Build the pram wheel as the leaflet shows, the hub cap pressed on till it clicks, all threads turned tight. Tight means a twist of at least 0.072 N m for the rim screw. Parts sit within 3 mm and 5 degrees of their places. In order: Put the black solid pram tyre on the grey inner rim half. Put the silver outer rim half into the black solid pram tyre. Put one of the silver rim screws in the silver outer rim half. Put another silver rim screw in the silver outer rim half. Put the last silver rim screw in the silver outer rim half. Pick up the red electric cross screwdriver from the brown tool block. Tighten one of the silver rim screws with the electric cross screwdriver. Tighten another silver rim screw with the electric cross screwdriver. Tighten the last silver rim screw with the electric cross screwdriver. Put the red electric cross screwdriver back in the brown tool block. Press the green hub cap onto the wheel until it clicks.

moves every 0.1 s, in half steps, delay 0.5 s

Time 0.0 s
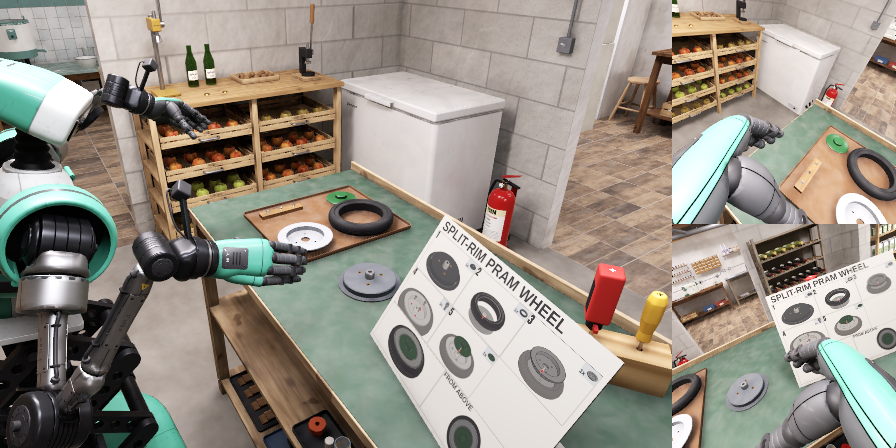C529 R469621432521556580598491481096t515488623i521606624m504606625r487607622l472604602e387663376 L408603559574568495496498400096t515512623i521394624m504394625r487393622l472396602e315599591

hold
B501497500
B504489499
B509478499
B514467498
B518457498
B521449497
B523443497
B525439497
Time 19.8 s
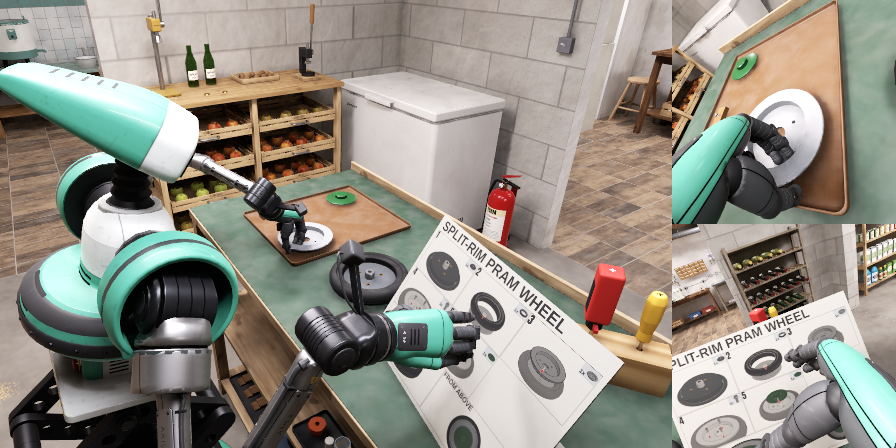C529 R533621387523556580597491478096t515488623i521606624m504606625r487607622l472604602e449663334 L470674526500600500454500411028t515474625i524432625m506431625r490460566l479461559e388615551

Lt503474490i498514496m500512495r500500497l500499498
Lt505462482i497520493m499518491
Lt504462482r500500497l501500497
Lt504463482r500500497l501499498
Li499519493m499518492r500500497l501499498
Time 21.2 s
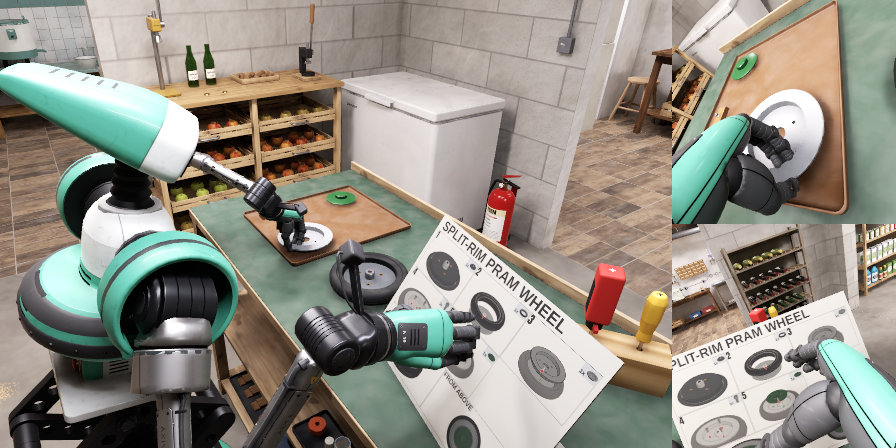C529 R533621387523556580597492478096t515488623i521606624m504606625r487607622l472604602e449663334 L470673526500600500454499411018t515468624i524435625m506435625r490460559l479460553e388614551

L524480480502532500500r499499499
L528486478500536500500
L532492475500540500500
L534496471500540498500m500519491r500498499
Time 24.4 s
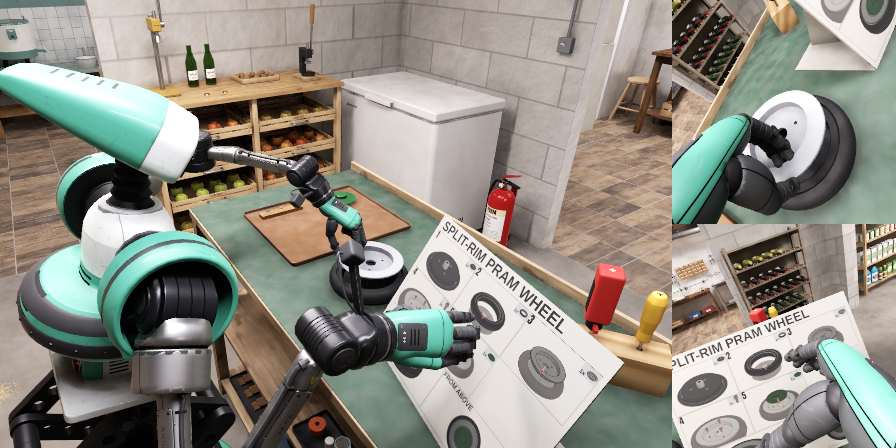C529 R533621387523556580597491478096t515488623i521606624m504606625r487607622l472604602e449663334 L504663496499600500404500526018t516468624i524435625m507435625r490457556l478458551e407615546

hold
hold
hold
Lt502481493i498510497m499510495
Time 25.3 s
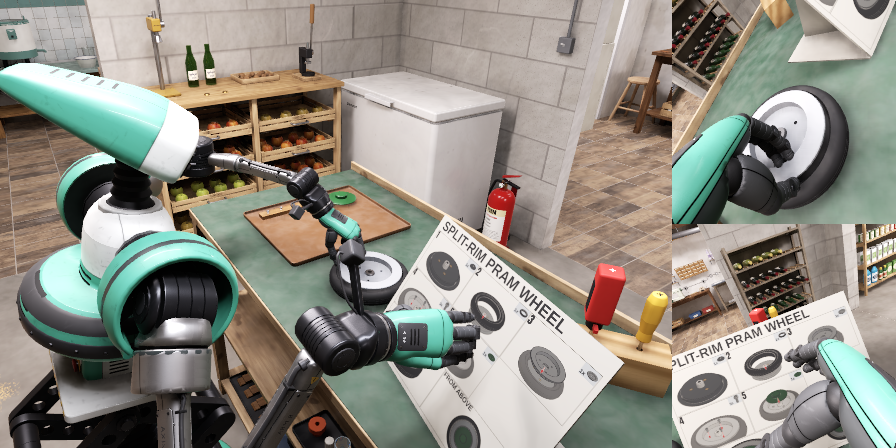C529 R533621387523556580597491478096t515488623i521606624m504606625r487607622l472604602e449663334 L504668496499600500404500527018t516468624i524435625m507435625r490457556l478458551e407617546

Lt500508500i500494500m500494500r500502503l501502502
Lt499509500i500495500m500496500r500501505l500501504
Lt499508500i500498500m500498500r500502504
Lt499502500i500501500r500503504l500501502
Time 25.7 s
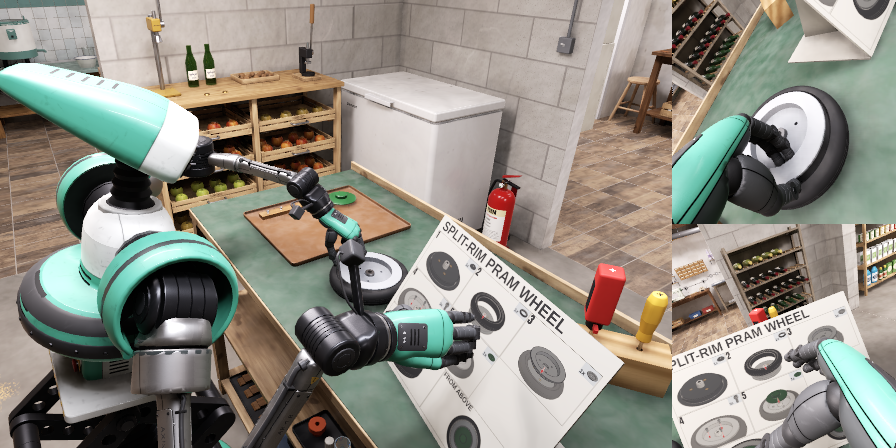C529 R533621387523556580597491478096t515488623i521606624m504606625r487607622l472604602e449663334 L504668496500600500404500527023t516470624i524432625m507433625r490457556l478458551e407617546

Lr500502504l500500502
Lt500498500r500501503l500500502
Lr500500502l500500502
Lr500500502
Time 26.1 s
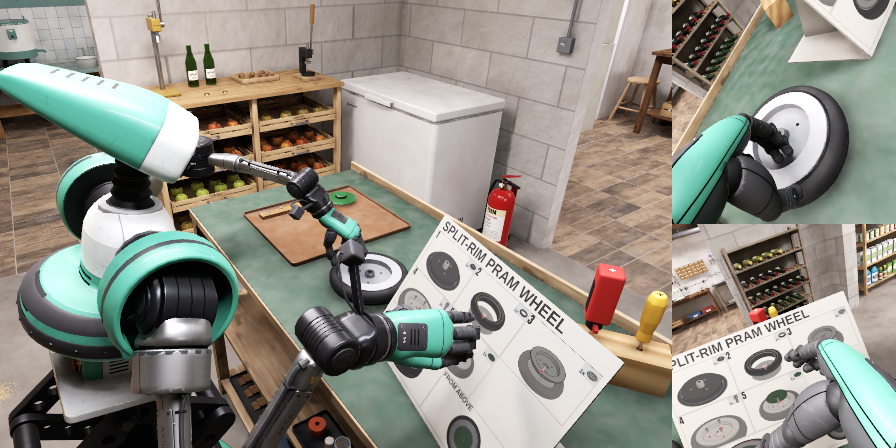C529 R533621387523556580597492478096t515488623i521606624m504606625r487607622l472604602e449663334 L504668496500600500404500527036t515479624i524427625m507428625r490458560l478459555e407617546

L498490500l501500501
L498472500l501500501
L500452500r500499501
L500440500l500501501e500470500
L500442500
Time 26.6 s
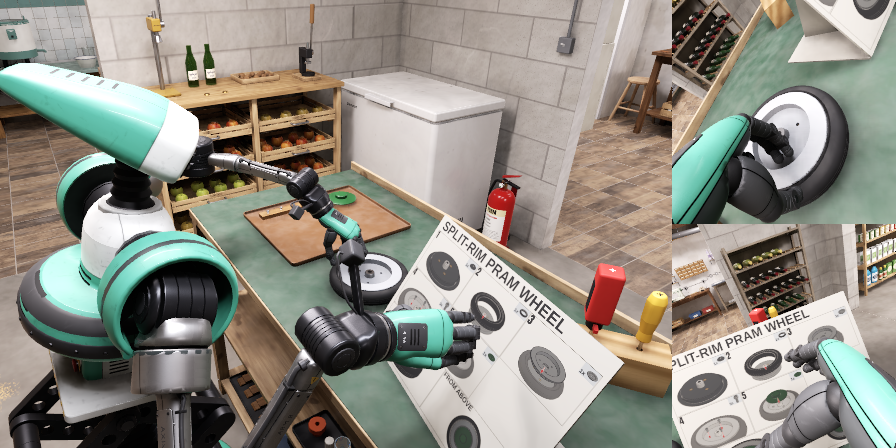C529 R533621387523556580597491478096t515488623i521606624m504606625r487607622l472604602e449663334 L504668496500600500404500527034t515478624i524429625m507428625r490460564l478460557e407617546

L500452500
L500470500
hold
hold
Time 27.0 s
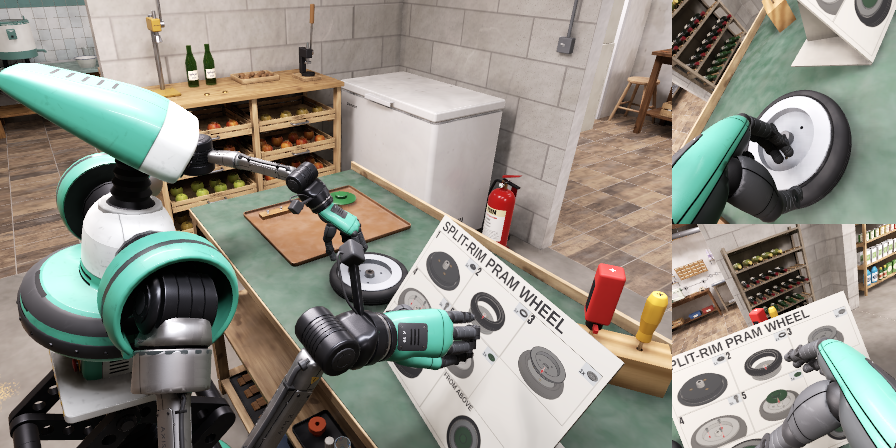C529 R533621387523556580597491478096t515488623i521606624m504606625r487607622l472604602e449663334 L503662496500600500404500527034t515478624i524429625m507428625r490460566l479460558e407614546

hold
hold
hold
Lt500504501i499495501m499504498
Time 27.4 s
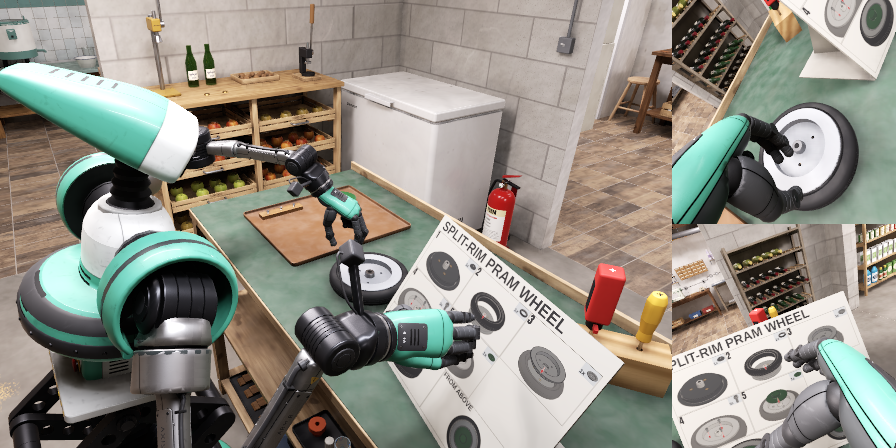C529 R533621387523556580597491478096t515488623i521606624m504606625r487607622l472604602e449663334 L504653496500600500404500527034t515478624i524429625m507428625r490460566l478461559e407611546

Lt500514502i497484502m498517487
Lt500525501i495475501m499526469
Lt500528498i493475498m500522460
Lt500521497i494483496m501509469
Lm501501482
Lm501500492
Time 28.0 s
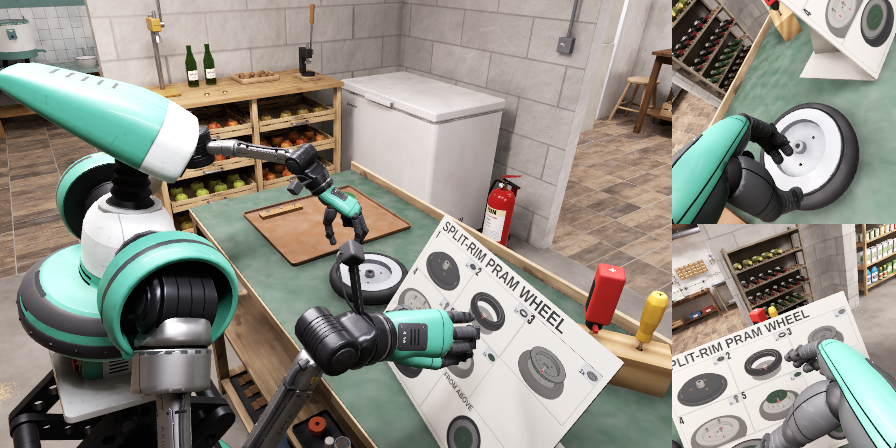C529 R533621387523556580597491478096t515488623i521606624m504606625r487607622l472604602e449663334 L504653496500600500404500527039t515483625i523422627m506436621r490460566l478461559e408611546

Lm500500496
L498496502t500498501i500503501
L492482510500494500500t500492502i500508501
L482468522500488500500t500489502i500512501
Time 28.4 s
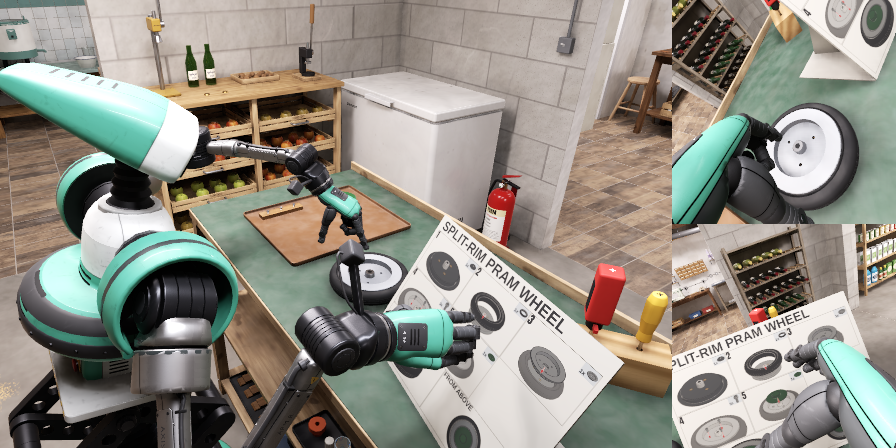C529 R533621387523556580597491478096t515488623i521606624m504606625r487607622l472604602e449663334 L504653496500600500404500527070t515512623i516397625m506456579r490460566l478461559e408611546

L467478545500476500500t500487501i500511497
L453498567500466500500i499510491
L445514579500460500500i500511484e426500521
L443516579500460502500t500498497i501510486e426498517
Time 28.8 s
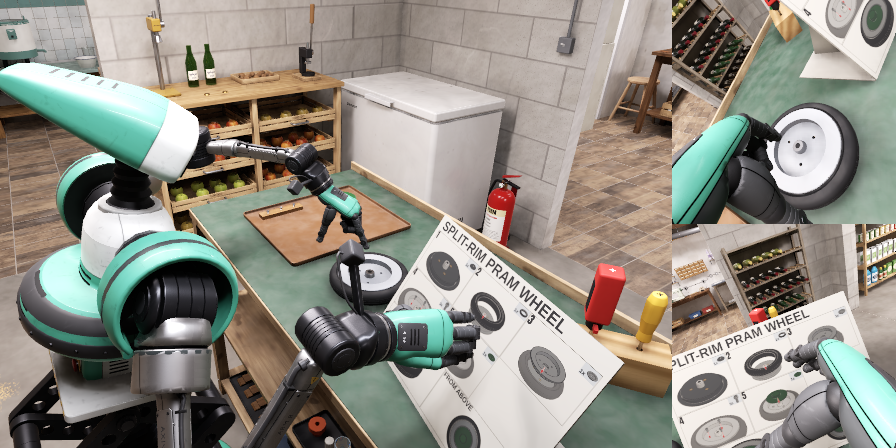C529 R533621387523556580597492478096t515488623i521606624m504606625r487607622l472604602e449663334 L503652497500600500403500526066t515510624i515401626m506456575r490460566l478461559e407610546

L445514577500460502500t500494491i501510491e428502513
L445512577500460500500t501489483i502510497e432504507
L445514577500460500500t500490484i501510499
L445514579500460500500t501490490i501505500
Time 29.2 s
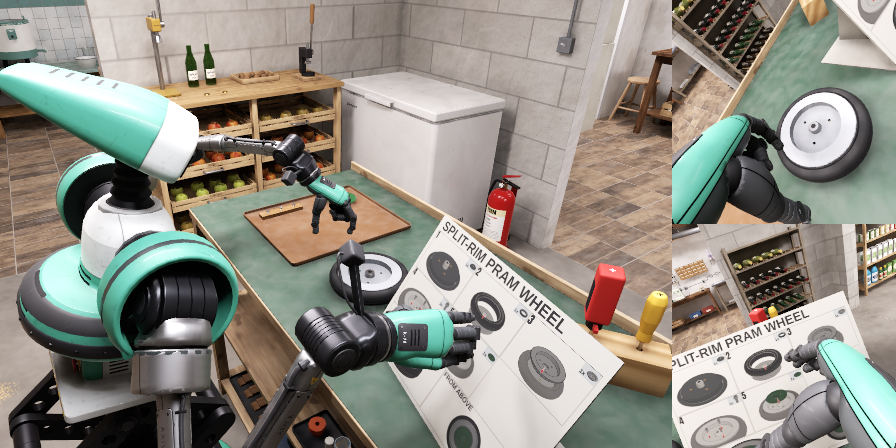C529 R533621387523556580597491478096t515488623i521606624m504606625r487607622l472604602e449663334 L495651509500600499400500504044t515497625i515418616m506456575r490460566l478461559e395609550

L445516579500460502500t501490497i500505500
L443516577500460502500t501488499
L445514577500460502500t501491500i500503500
L445514577502460500500t500500499i501503499
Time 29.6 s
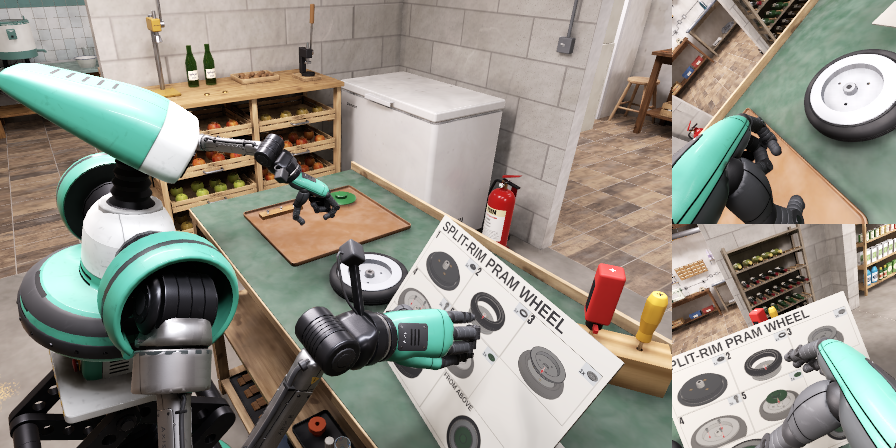C529 R533621387523556580597491478096t515488623i521606624m504606625r487607622l472604602e449663334 L483653525500600499403500476027t516485610i517431608m506456575r490460566l478461559e380610552

L445514579502460500500t500497498i502510496m500500498r500500498l501500499
L443514577500460502500t501500500i500501500m501500500r500501500l501500501
L445514579500460502500t500497501m500500501r500500501
L445514579500460500500t500499501i499495502m500500501r500500501l500500501
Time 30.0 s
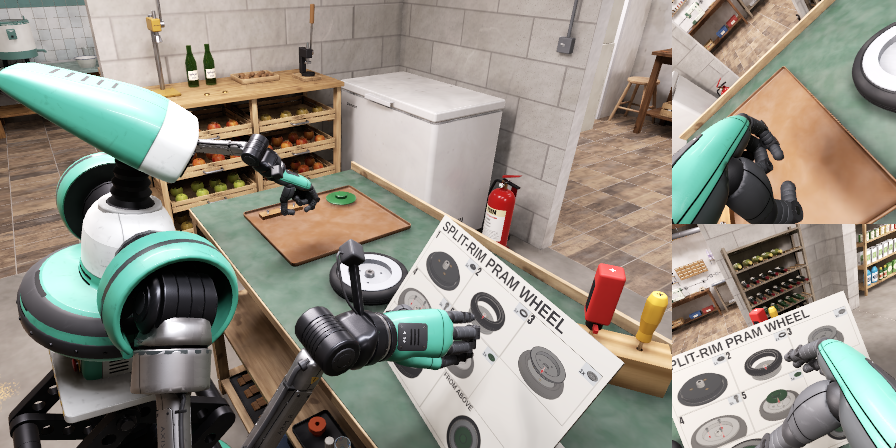C529 R533621387523556580597492478096t515488623i521606624m504606625r487607622l472604602e449663334 L472657541500600499414500449012t517472607i517435608m506456574r490460566l478461559e368612551

L445514577502460500500
L445516575502462500500
L451524569500464500500
L459534559500470500500
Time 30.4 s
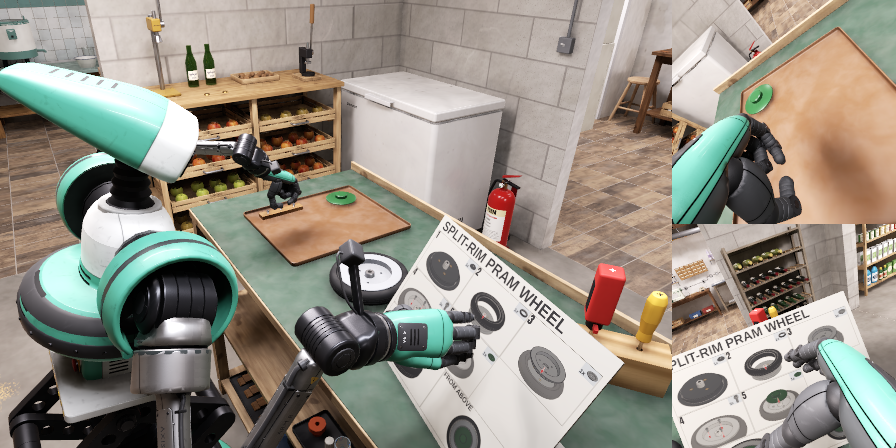C529 R533621387523556580597491478096t515488623i521606624m504606625r487607622l472604602e449663334 L460660557500600499432499427009t518471606i518438607m507456574r490460566l479461560e358614549

L475546534500482502500
L490550512
L500532500
hold
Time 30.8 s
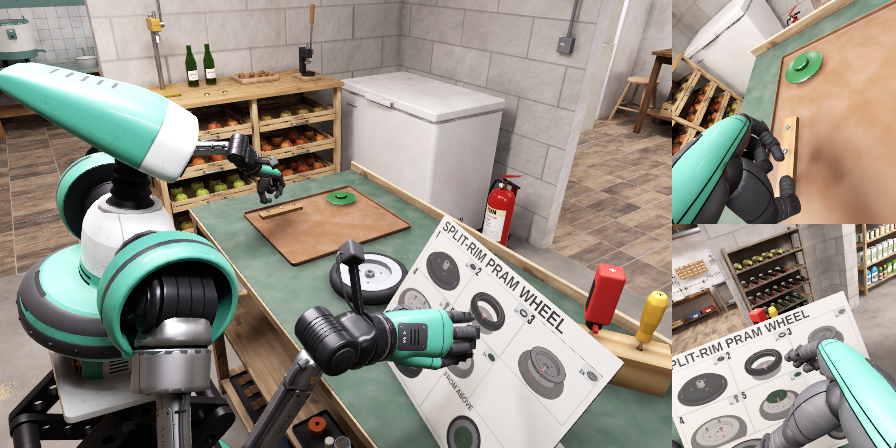C529 R533621387523556580597491478096t515488623i521606624m504606625r487607622l472604602e449663334 L449663572501600500454500411009t517470606i518436608m506456574r490460566l479461560e352614547

hold
L500500500
L500502502
L498514506
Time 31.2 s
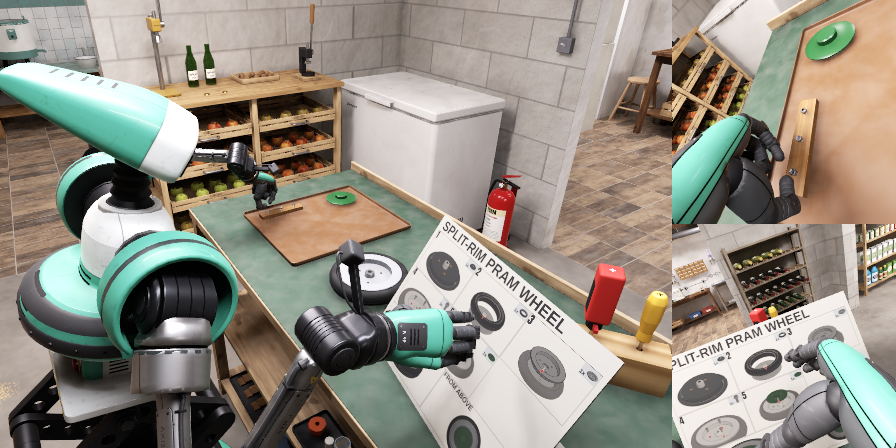C529 R533621387523556580597492478096t515488623i521606624m504606625r487607622l472604602e449663334 L446672577500600499461499408009t517470606i518436608m506456574r490460566l479461560e351616547

L496524510
L496526508
L498520504
L500516500
L500514500
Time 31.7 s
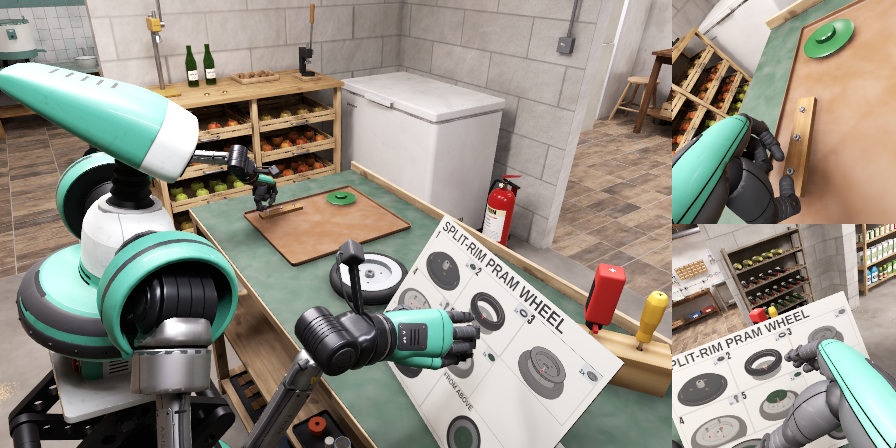C529 R533621387523556580597491478096t515488623i521606624m504606625r487607622l472604602e449663334 L446673577500600500461500408009t517470606i518436608m506456574r490460566l479461560e351616547

hold
hold
L500510500
hold
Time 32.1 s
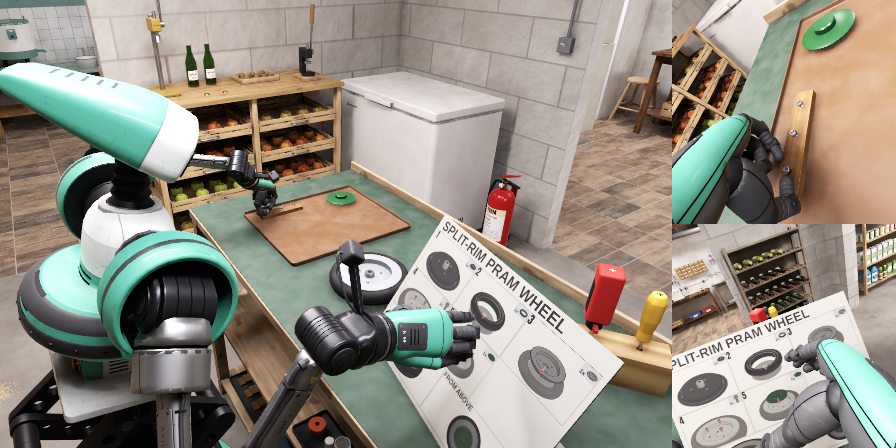C529 R533621387523556580597491478096t515488623i521606624m504606625r487607622l472604602e449663334 L446677578500600500461500408009t517470606i518436607m506456574r490460566l479461560e351617547

Lt501500501i500500502
L500506500
L500502500i499500502
L500498498
L500496498t500500501
L502492498
L502492498t499500500i500499501
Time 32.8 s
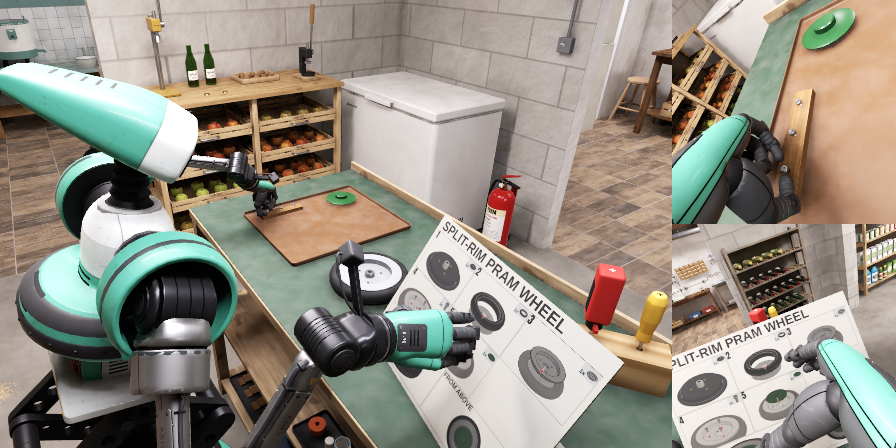C529 R533621387523556580597491478096t515488623i521606624m504606625r487607622l472604602e449663334 L446678578500600500461500408008t517470606i518437607m506456574r490460566l479461560e351617547

L502492500t500500499i500500499
hold
L500498500
hold
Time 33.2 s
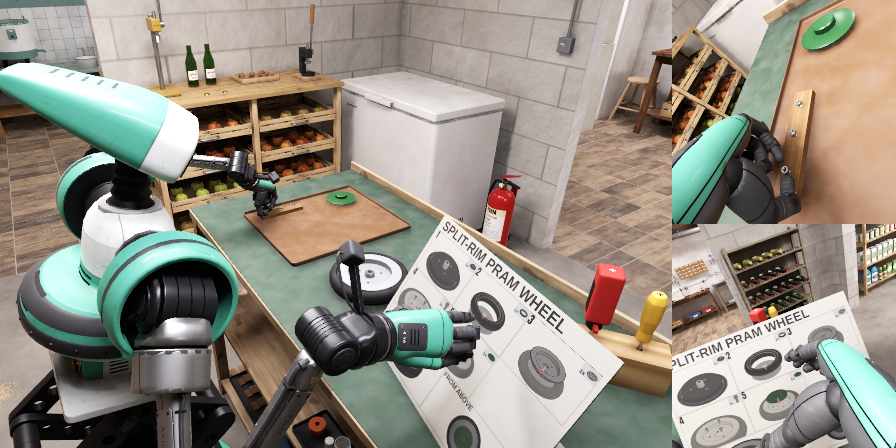C529 R533621387523556580597491478096t515488623i521606624m504606625r487607622l472604602e449663334 L446677578500600500461500408008t518470607i517436609m506456574r490460566l479461560e351617547

hold
hold
hold
L498502500
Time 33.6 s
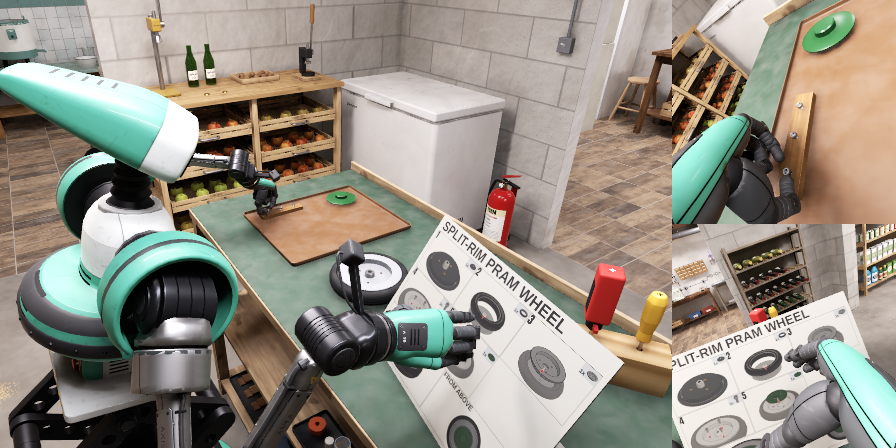C529 R533621387523556580597491478096t515488623i521606624m504606625r487607622l472604602e449663334 L446676578500600500461500408008t518470606i518436608m506456574r490460566l479461560e352616547

hold
hold
hold
L502498500
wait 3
Lt500495500i501505500
hold
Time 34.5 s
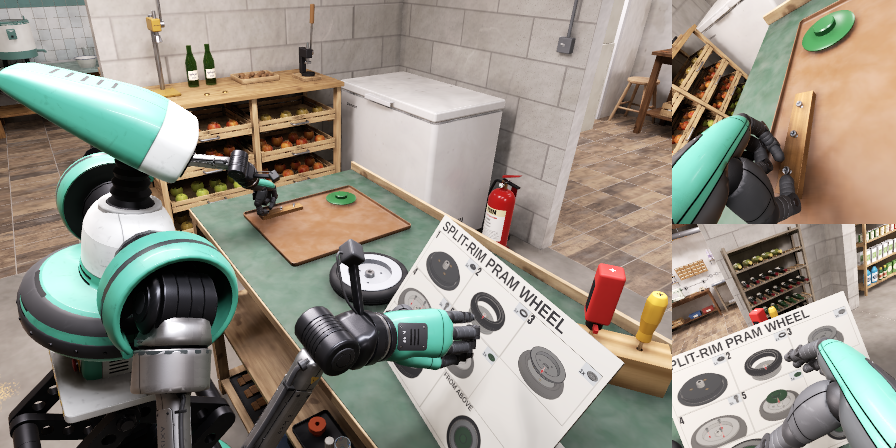C529 R533621387523556580597491478096t515488623i521606624m504606625r487607622l472604602e449663334 L446676578500600500461500408008t518470606i518436608m506456574r490460566l479461560e351616547

Li501505500
Li501505500
Lt500499500i500505500
Lt500498500i500505500
Lt500502500i500501500
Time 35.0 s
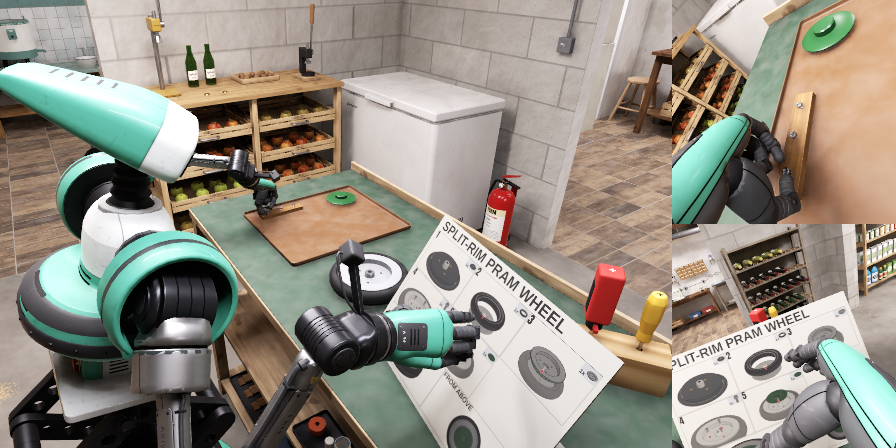C529 R533621387523556580597491478096t515488623i521606624m504606625r487607622l472604602e449663334 L446676578500600500461500408003t518466606i518440608m506456574r490460566l479461560e352616547

L498500500t500500498i500502498m500500498r500500498l500500499
Lm500500497r500500497l500500497
Lt500498499i500503499m500500497r500500497
Lm500500497r500500497l501500497
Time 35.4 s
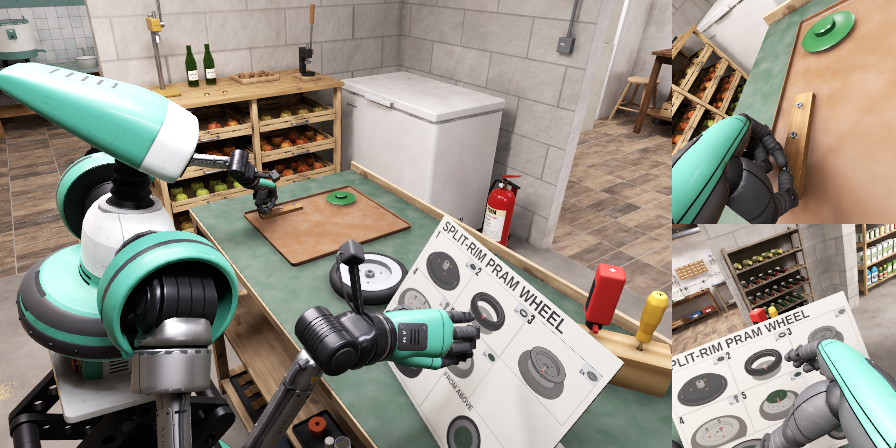C529 R533621387523556580597491478096t515488623i521606624m504606625r487607622l472604602e449663334 L446676578500600500461500408000t518465607i519445608m506457574r490460566l479461560e352616547

Lm500500497l501499498
Lr500499498
Ll500499499
hold
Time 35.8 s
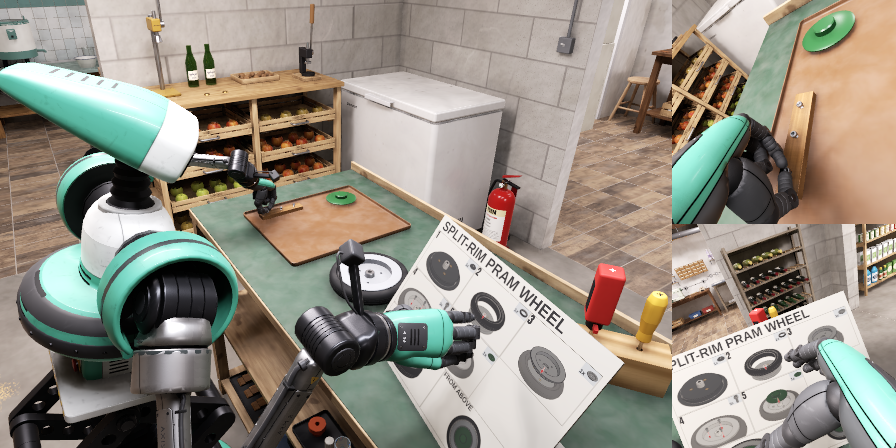C529 R533621387523556580597491478096t515488623i521606624m504606625r487607622l472604602e449663334 L446676578500600500461500408000t518465605i519446607m506456572r490460564l478461557e351616547

hold
hold
hold
hold
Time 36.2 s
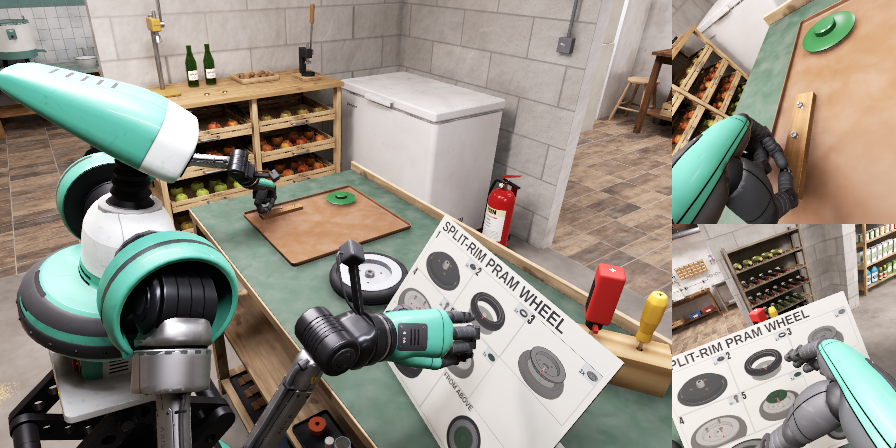C529 R533621387523556580597491478096t515488623i521606624m504606625r487607622l472604602e449663334 L446676578500600500461500408000t518465606i519446608m506456569r490459561l479460555e351616547

hold
L500496500
L500492500
L500488500
L500488500
L500484500
L500482500
L500486500
hold
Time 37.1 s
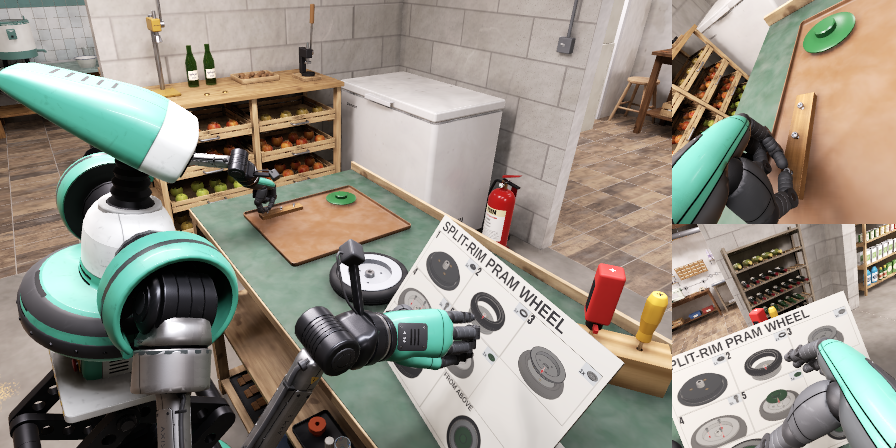C529 R533621387523556580597491478096t515488623i521606624m504606625r487607622l472604602e449663334 L446675578500600500461500408000t518465606i519446608m506456569r490459561l479460555e351616547

hold
hold
L500468498
L506442492
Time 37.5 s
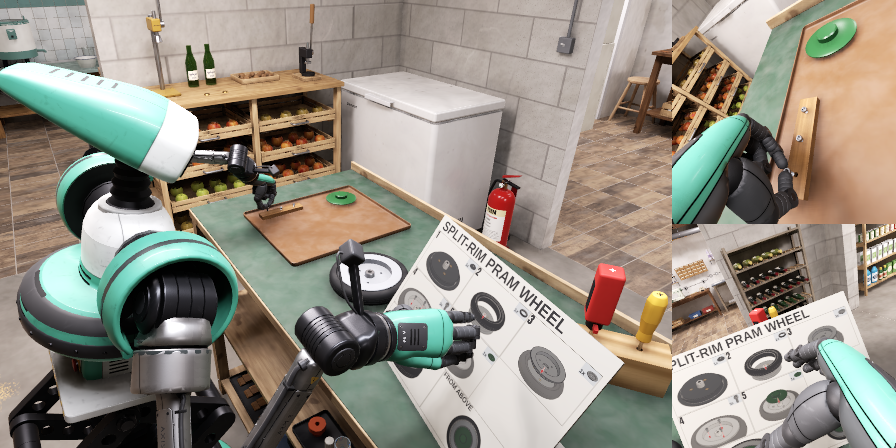C529 R533621387523556580597491478096t515488623i521606624m504606625r487607622l472604602e449663334 L446672578500600500461500408000t518465606i519446608m506456569r490459561l479460555e351616547

L529444463500502500500
L555468435500504500500
L571486417500506500500
L575494413500506500500e578500519
L574498409500508500500e582498517
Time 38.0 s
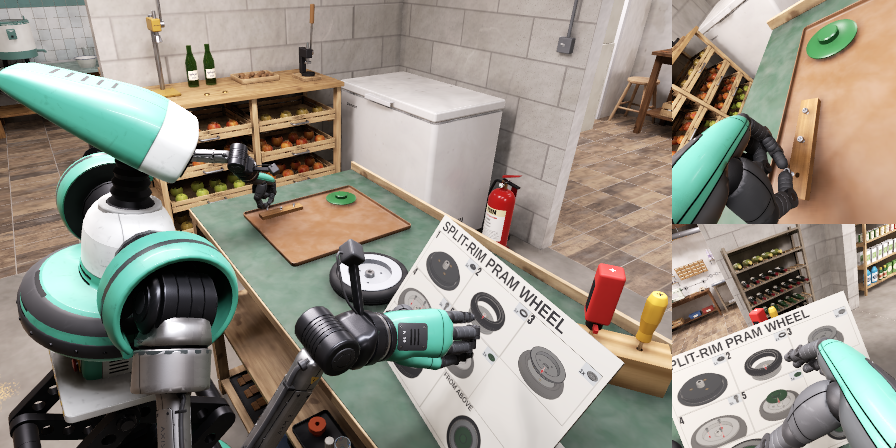C529 R533621387523556580597491478096t515488623i521606624m504606625r487607622l472604602e449663334 L446668578500600500461500408000t518465606i519446608m506456569r490459561l479460555e351615547

L574498411500508500500
L572502411500506500500
L574500411500506500500
L574500409498508500500
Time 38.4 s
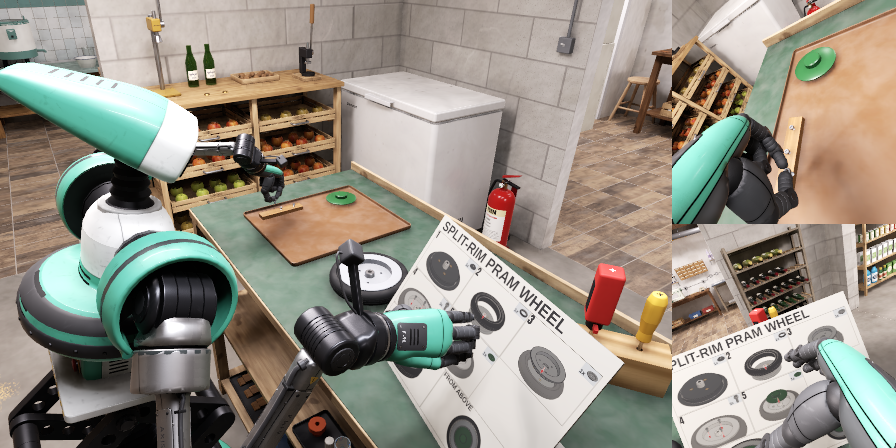C529 R533621387523556580597491478096t515488623i521606624m504606625r487607622l472604602e449663334 L457662565500600500458500409000t518465606i519446608m506456569r490459561l479460555e363616550

L574500411498508500500e598498486
L572498411500506500500e600496478
L572498411500506500500e600498470
L574500411500508498500e595502464
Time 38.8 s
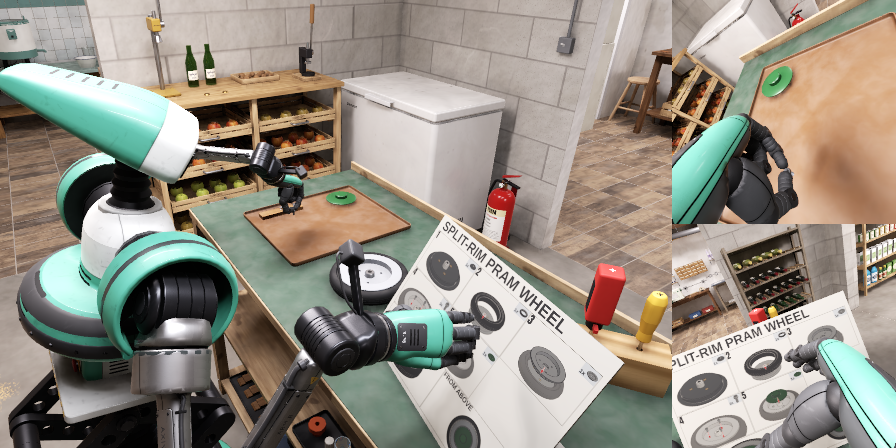C529 R533621387523556580597491478096t515488623i521606624m504606625r487607622l472604602e449663334 L472662547500600500454500411000t518465606i519446608m506456569r490459561l479460555e382616552

L574500411500508498500e593500456
L572500411500506500500e593500448
L571500413500506500500e587500443
L567512419500506498500e573506445
